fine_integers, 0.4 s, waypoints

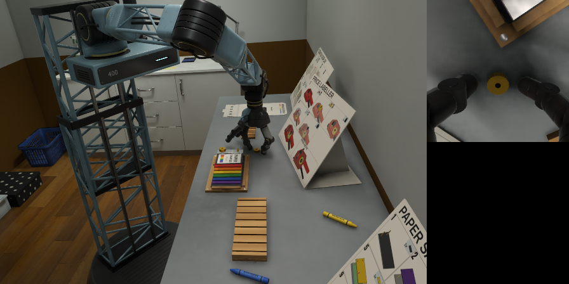R 427 361 23, 0 -1 -100, -100 -3 0, 45, tips 0 -35 176, 30 124 157, 0 33 178, -30 125 157. Camera 1268 -627 704, -67 60 -44, 70 71 -9
42680,36060,2319,22525,-21832,62,4454,0,-3501,17561,3034,12440,15675,0,3283,17775,-3034,12465,15705

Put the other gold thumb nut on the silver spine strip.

42602,36042,2089,22554,-21841,143,1484,0,-2324,17246,3034,11464,16437,0,1473,17232,-3034,11461,16504
